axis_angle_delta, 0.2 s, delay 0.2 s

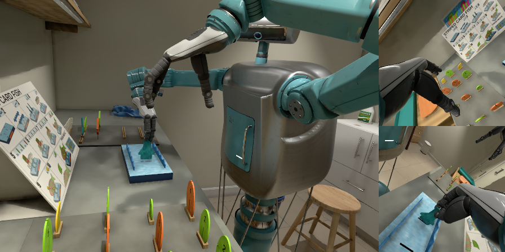R 459 -61 122, -1 6 -100, -8 99 6, 0, tips 16 38 124, 24 53 126, 7 51 126. L 450 289 317, 0 0 -100, -100 0 0, 96, tips 15 12 123, 21 -106 124, 4 -106 125. Base. Camera 572 720 399, -30 -91 -28, -95 29 9

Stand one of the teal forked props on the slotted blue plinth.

right position: 0.0 -0.2 -0.8; rotation: 0.17 0.14 0.97 4.6; gripper: 0.0; thumb: 0.0 0.5 -0.2; index: 0.0 -0.2 -0.1; middle: 0.0 -0.3 -0.1
left position: 0.0 0.0 0.0
base: 0.0 0.0 0.0
